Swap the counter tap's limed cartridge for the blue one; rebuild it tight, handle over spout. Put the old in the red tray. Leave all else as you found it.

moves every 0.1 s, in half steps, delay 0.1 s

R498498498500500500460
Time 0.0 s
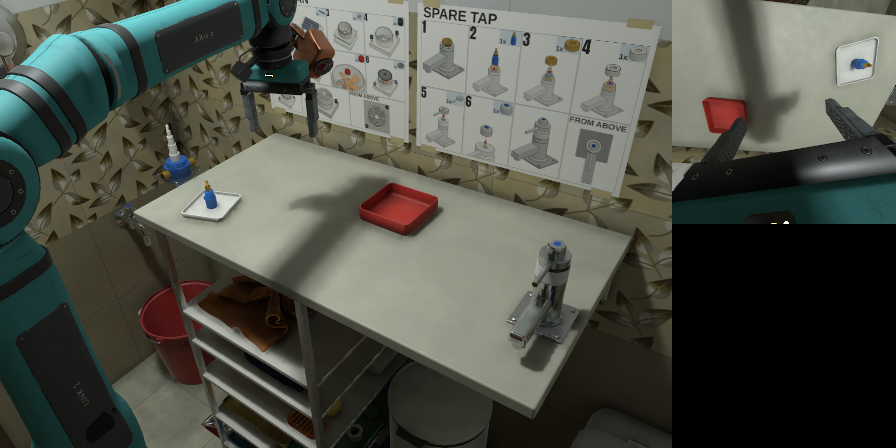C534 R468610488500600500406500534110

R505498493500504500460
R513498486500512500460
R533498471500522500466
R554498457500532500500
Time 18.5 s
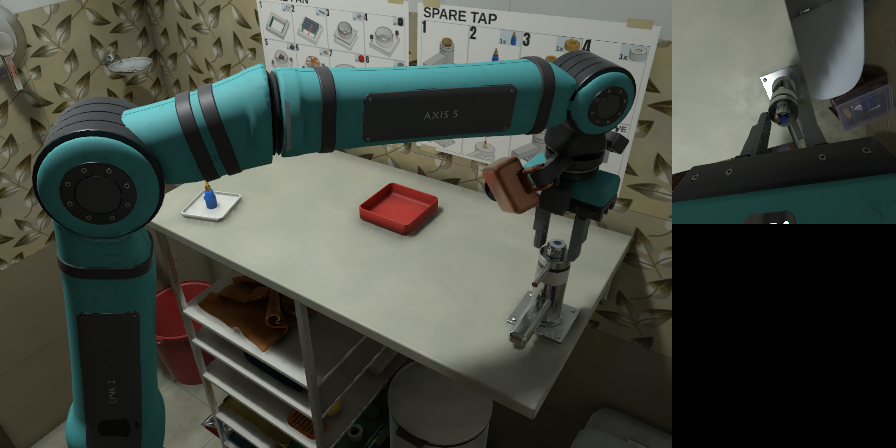C534 R570626408500600500571500430028

hold
R498496498500492500500
R498496498500456500500
R498494498500414500500
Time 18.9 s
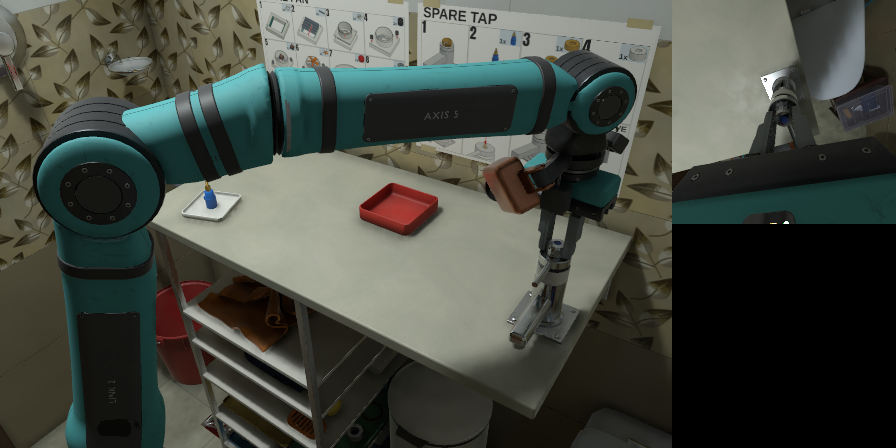C534 R570626408500600500573500431023

R498494500500382500500
R498492500500372500500
R498492500500370500500
R498490500500370500500
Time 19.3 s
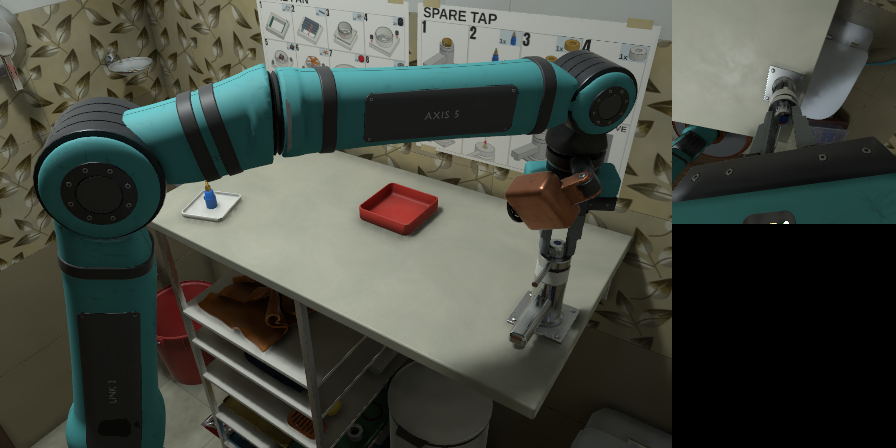C534 R570626408500600500600500492023

R496490499500370500500
R496490499500370500500
R496490499500370500500
R496490499500370500500
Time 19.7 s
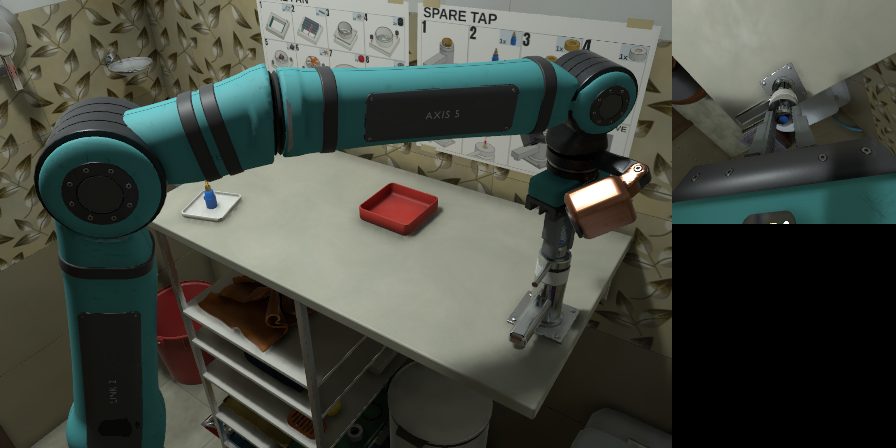C534 R570626408500600500576500565023

R496490497500370500500
R496490497500370500500
R496490497500370500500
R496490497500370500500
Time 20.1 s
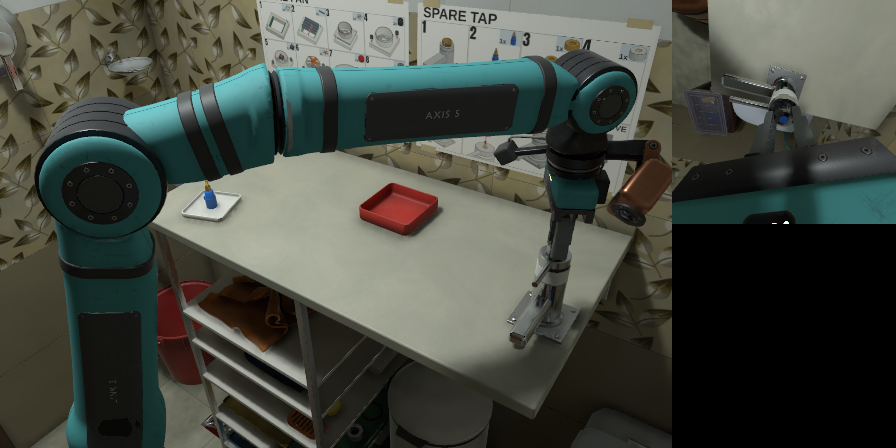C534 R570626408500600500508500600023

R496490497500370500500
R496490497502370500500
R496490497502370500500
R496490497502370500500
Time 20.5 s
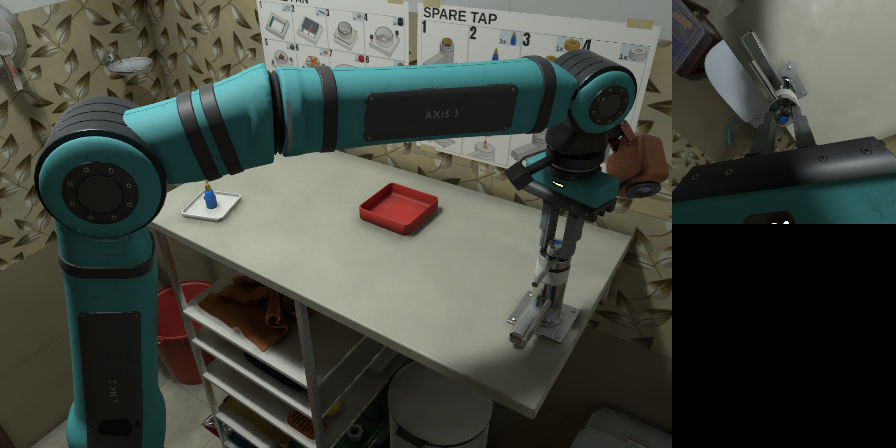C534 R570626408500600500436500576023

R496490497500370500500
R496490497500370500500
R496490497500370500500
R496490497500370500500
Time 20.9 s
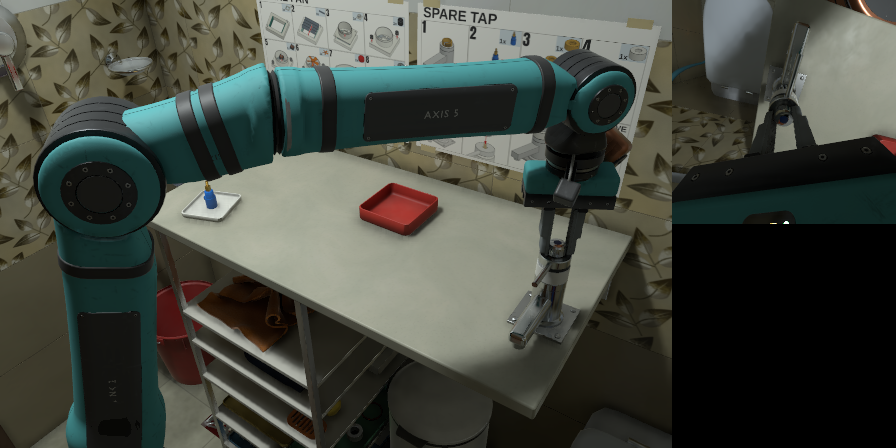C534 R570625408500600500400500509023

R496490497500370500500
R496490497500370500500
R496490497500370500500
R498490498500370500500
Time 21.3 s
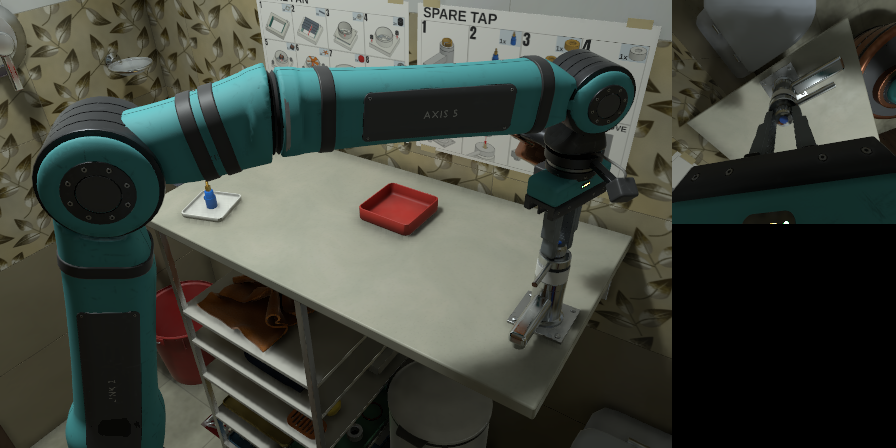C534 R570625408500600500423500436023

R498490498500368500500
R498490498500376500500
R498490498500412500500
hold
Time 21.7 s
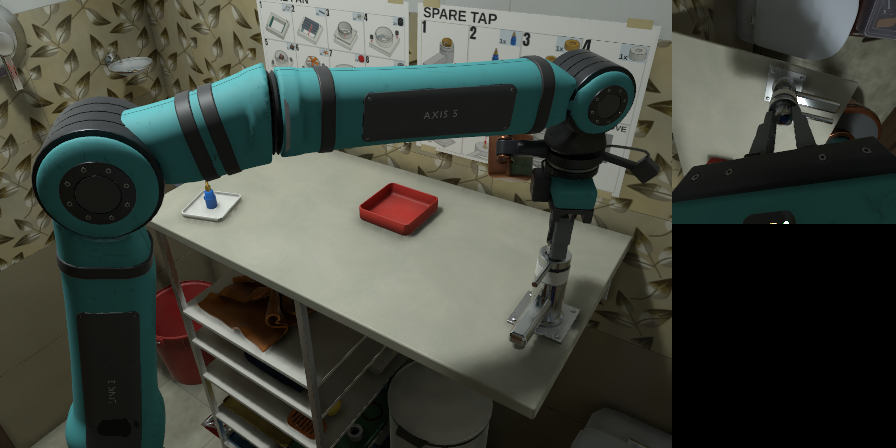C534 R570625408500600500490500401023

hold
R498490498
hold
R498490498500508500517
R498492498500544500500
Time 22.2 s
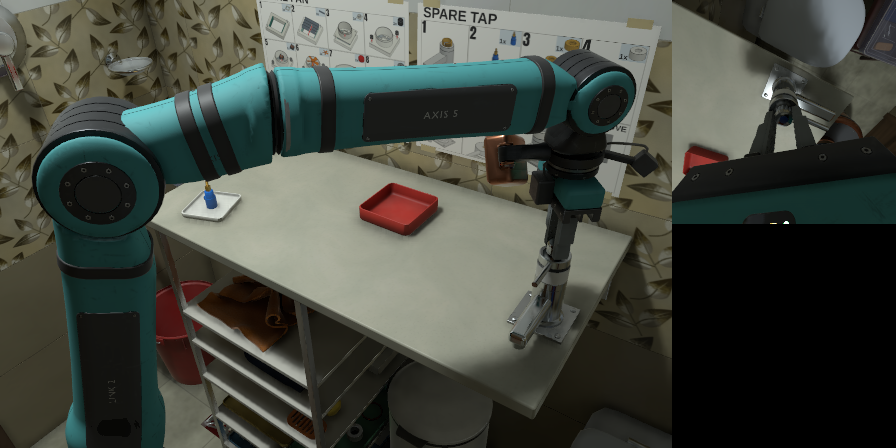C534 R570625408500600500501500400023

R498492498500586500500
R498502500500618500500
R498502500500628500500
R496502499500630500500
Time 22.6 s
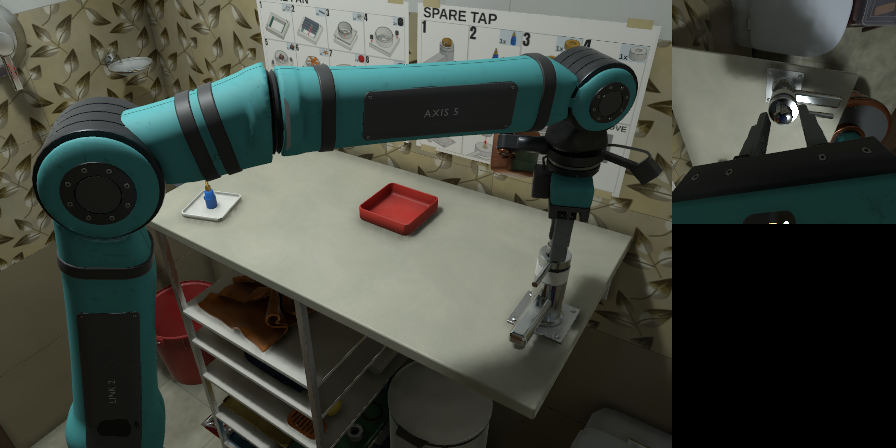C534 R570625408500600500462500408040

R498500500500630500500
R498500500500630500500
R498500498500630500500
R496498497500630498500
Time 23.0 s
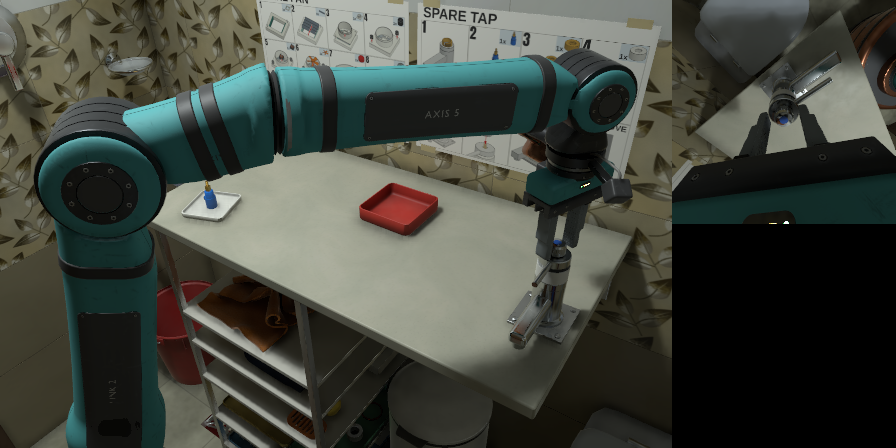C534 R570625408500600500408499462040

R496498497500630498500
R496496499500630498500
R498496500500630500500
R498496500500630500500
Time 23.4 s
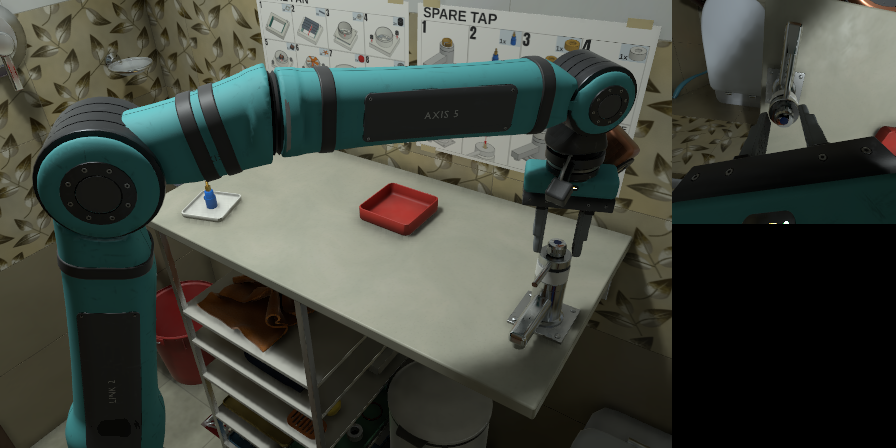C534 R570626408500600500408500538040

R498498500500630500500
R498498500500630500500
R496498499500630500500
R498496498500630500500
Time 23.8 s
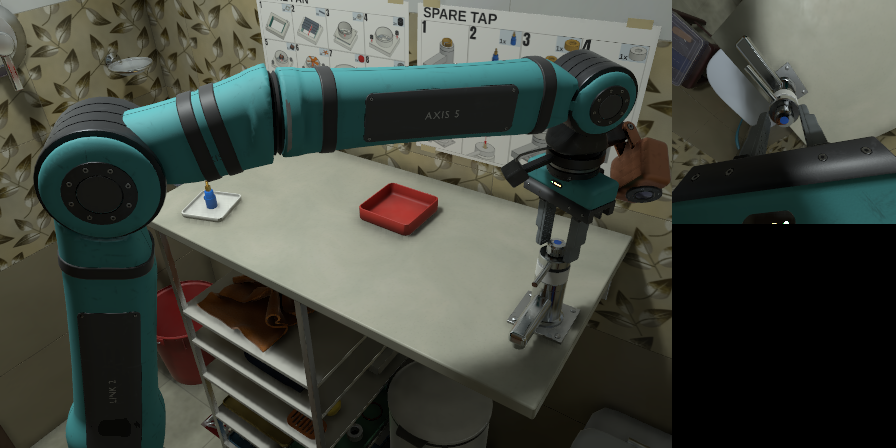C534 R570626408500600500461500592040

R496496497498630500500
R498496498498630500500
R498498500500630500500
R498498500500630500500
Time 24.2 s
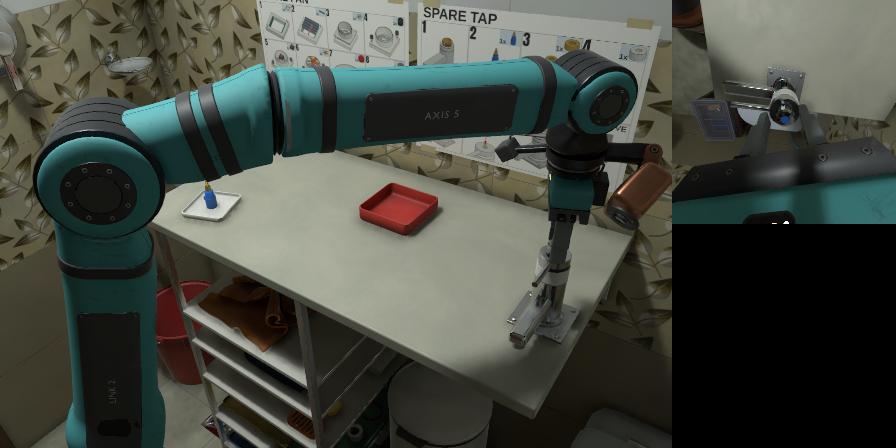C534 R570625408500600500538500592040

R496498499500632500500
R496496499500630500500
R498496500500630500500
R498496498500630500500
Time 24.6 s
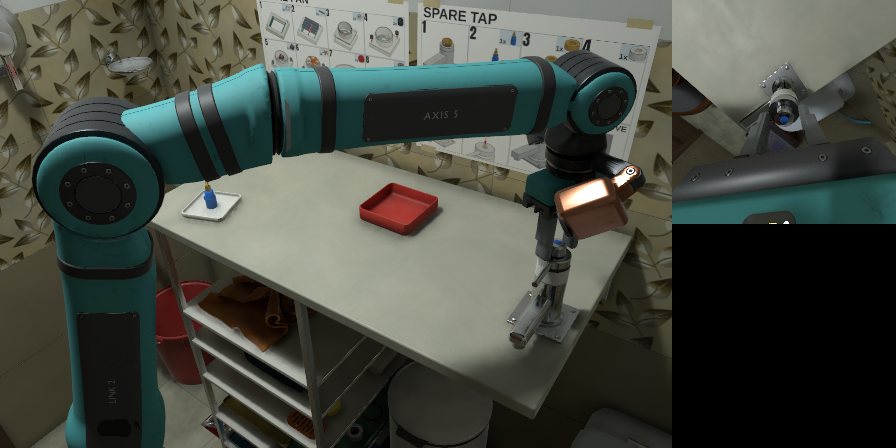C534 R570626408500600500592500538040

R498498498500630502500
R496498499500630500500
R498496500500624500500
R498496500500588500500
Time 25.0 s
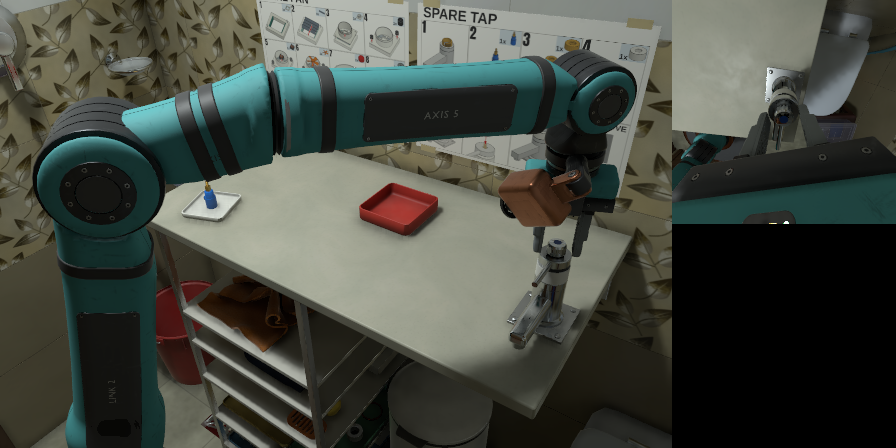C534 R570626408500600500592500462040

hold
hold
hold
hold
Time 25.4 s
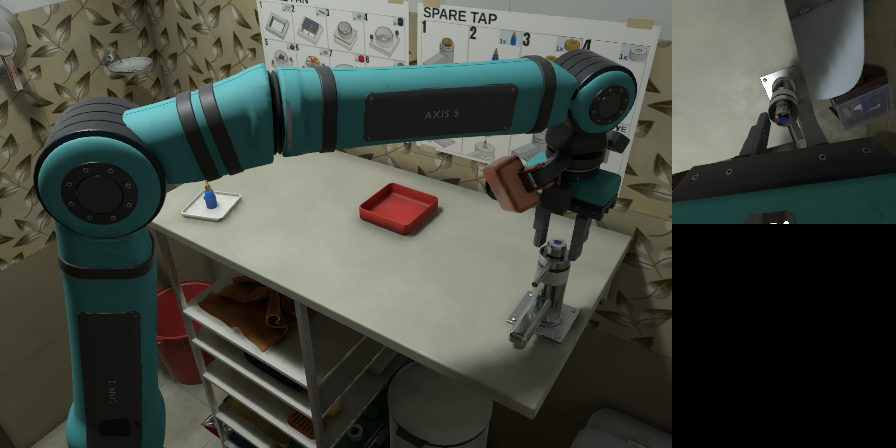C534 R570625408500600500571500430040

R496498499500500500460
hold
hold
hold
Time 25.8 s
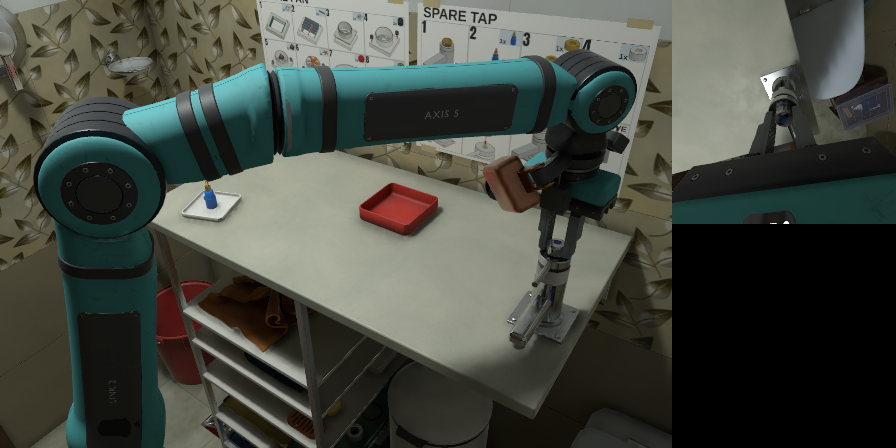C534 R570625408500600500571500430023

R498496498500476500500
R498496498500432500500
R498494498502392500500
R498492498502370500500
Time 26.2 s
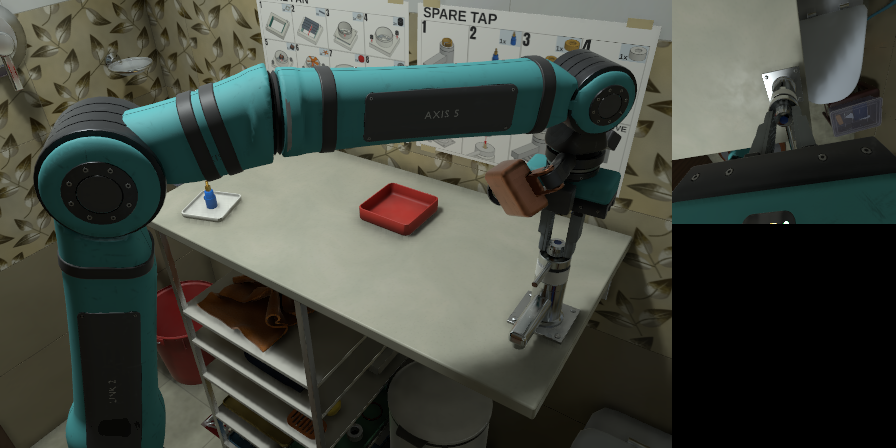C534 R570625408500600500585500447023

R498492500500366500500
R496490499500366500500
R496490499500366498500
R496490499500366498500
